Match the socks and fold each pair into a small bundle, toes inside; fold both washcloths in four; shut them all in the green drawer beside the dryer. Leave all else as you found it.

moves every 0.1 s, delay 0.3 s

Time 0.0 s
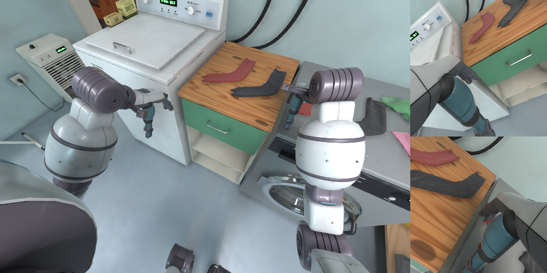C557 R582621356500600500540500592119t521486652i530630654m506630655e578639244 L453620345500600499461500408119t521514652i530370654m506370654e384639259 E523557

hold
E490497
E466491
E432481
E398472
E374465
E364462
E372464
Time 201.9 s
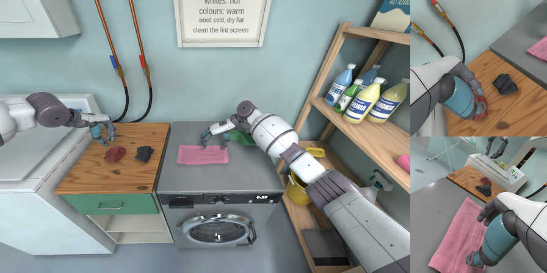C540 R509650406484599500401484500084t521506653i530610654m506610654e591610310 L389620382500600500483500402014t521459653i529424655m506424655e331537258 E500540

R492506500500500496500
R492507500500500497500
R492508500500500497500
R493509500500500497500
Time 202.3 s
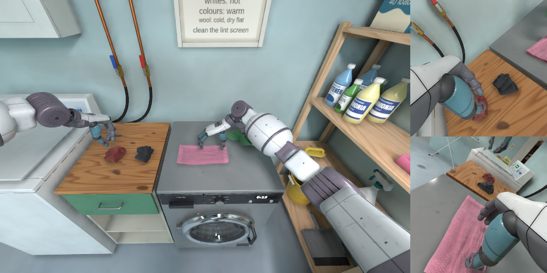C540 R506652406490600500400490500090t521503653i530613654m506613654e588609312 L389620382500600500483500402014t521459653i529424655m506424655e331537258 E500540

R494510500500500497500
R495511500500500497500
R496510501501500497500
R496508501501500498500
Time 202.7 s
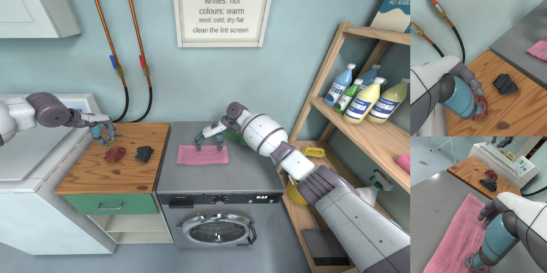C540 R503655407494600500400494500090t521503653i530613654m506613654e585609313 L389620382500600500483500402014t521459653i529424655m506424655e331537258 E500540

R497505500500500498500
hold
R500501500
hold
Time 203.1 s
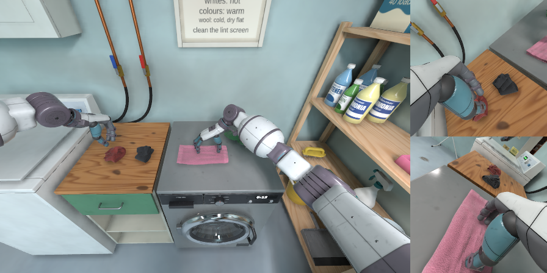C540 R501659407498600500400498500090t521503653i530613654m506613654e583609314 L389620382500600500483500402014t521459653i529424655m506424655e331537258 E500540

hold
hold
R500502500
R500504500
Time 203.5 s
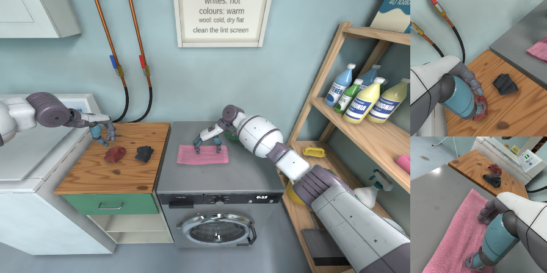C540 R501659407499600500400499500090t521503653i530613654m506613654e582609314 L389620382500600500483500402014t521459653i529424655m506424655e331537258 E500540

R500506500
R500506500
hold
hold
hold
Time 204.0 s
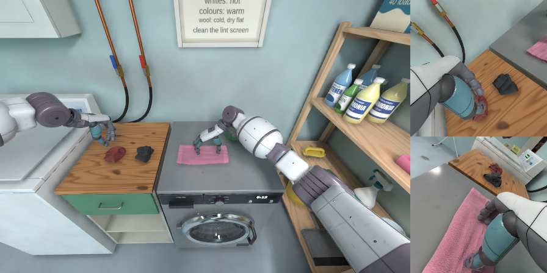C540 R501661407499600500400499500090t521503653i530613654m506613654e582609314 L389620382500600500483500402014t521459653i529424655m506424655e331537258 E500540

R504501498e507499499
R508501496t501500500m500501500e511500496
R514501493e515502493
R517500491e517503490
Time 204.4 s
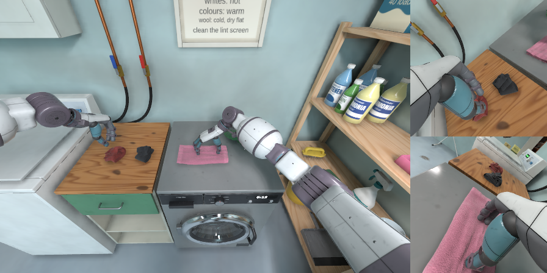C540 R501661407499600500400499500090t521503653i530613654m506613654e582610314 L389620382500600500483500402014t521459653i529424655m506424655e331537258 E500540

R522501489
R523500488
R524500488
R523501487
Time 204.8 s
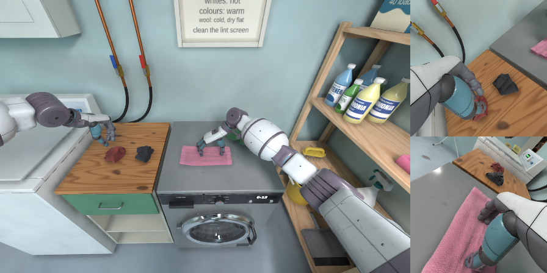C540 R507662404499600500400499500090t522503653i530614654m506614654e587610311 L389620382500600500483500402014t521459653i529424655m506424655e331537258 E500540

R524501487t500499499
R524500488m500499500
R524500488m500499501
R524501488t500499500
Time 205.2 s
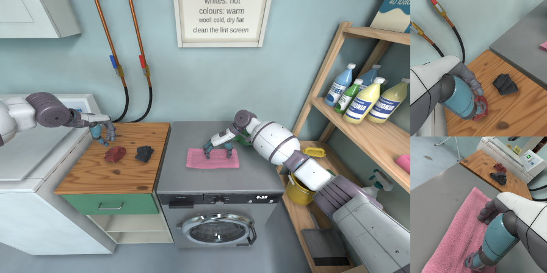C540 R516662399499600500400499500090t522503653i530614654m506614654e596612306 L389620382500600500483500402014t521459653i529424655m506424655e331537258 E500540

R524501488
R524501488
R522501488
R520500490
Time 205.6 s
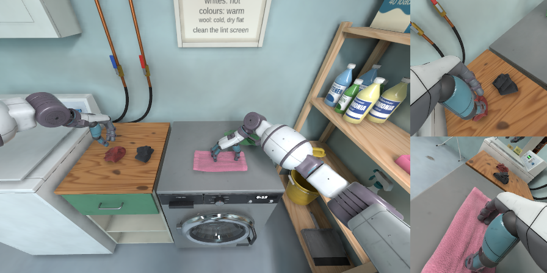C540 R526661394499600500400499500091t522503653i530614654m506613655e604613301 L389620382500600500483500402014t521459653i529424655m506424655e331537258 E500540

R516501492m500499499
R511501494t500499501
hold
R502500499
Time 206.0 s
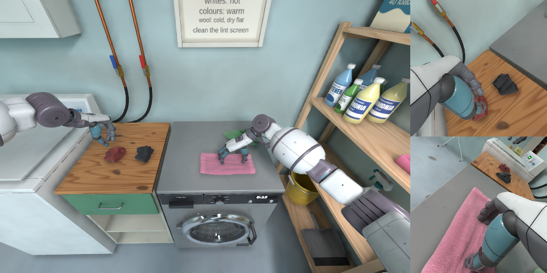C540 R534661389499600500400499500091t522503653i530613654m506613655e612613295 L389620382500600500483500402014t521459653i529424655m506424655e331537258 E500540

hold
hold
Rt500498499i500498500m500499500
R502500500t500502500i500496500m500498500
R506501498t500506500i500494500m500497500e506497497
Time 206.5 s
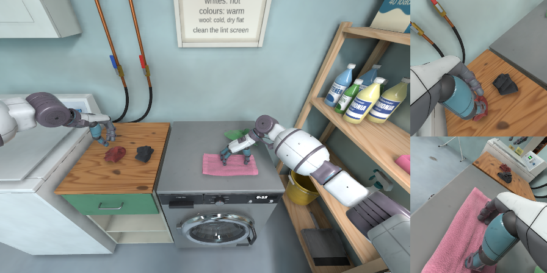C540 R537662388499600500400499500090t521502654i530613654m506613654e614613293 L389620382500600500483500402014t521459653i529424655m506424655e331537258 E500540

R511501495m500497500
R515500492t500503500m500497500
R519501490i500497500m500497500
R522501489m500497500
R523501488
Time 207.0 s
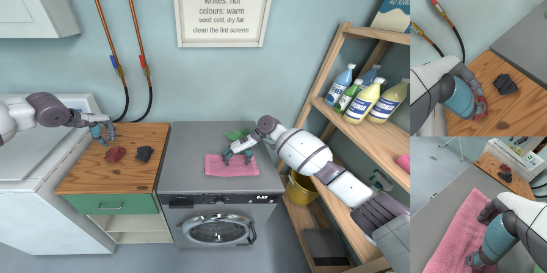C540 R539662387499600500400499500081t521507654i530608654m506610654e616612292 L389620382500600500483500402014t521459653i529424655m506424655e331537258 E500540

R524500488
R524500488
R524501488m500499500
R524501488
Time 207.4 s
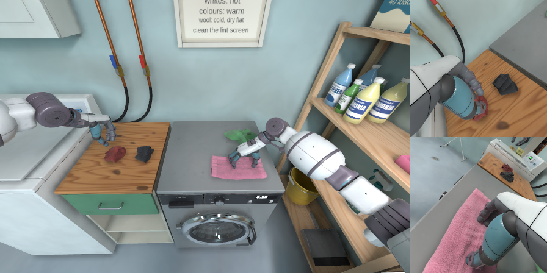C540 R548662382499600500400499500079t521507654i530606654m506607654e622611287 L389620382500600500483500402014t521459653i529424655m506424655e331537258 E500540

R524500488
R524501488
R523500488
R523500489
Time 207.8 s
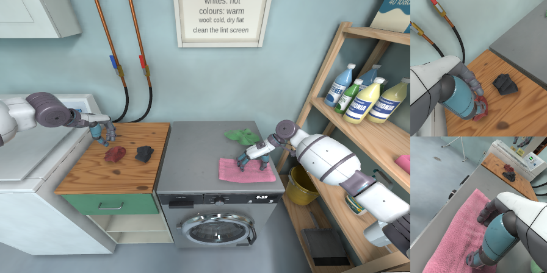C540 R557662377499600500400499500079t521507654i530606654m506607654e629610281 L389620382500600500483500402014t521459653i529424655m506424655e331537258 E500540

R521501490e514492487
R517501492
R513500493
R508501495
